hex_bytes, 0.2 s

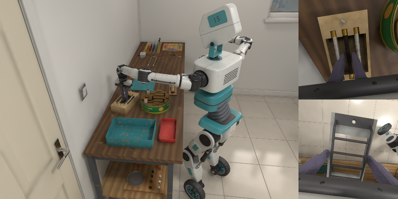R 569 867 2007, 0 100 0, -21 0 -98, 120. L -226 961 1508, 0 100 0, 92 0 -39, 21. Base. Camera 1025, -2 54 84, 100 3 0

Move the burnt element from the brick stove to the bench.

80080080080080080024D8027FF856800800800D51800800800
